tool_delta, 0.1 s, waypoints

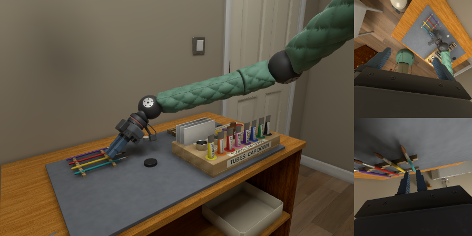R -235 342 696, -63 62 -47, 59 0 -80, 17. L -305 -221 533, 0 100 0, 45 0 89, 110. Camera 403, -1 31 95, 100 3 0

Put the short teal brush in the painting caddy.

R501500528500499500500 L501500500500500500500
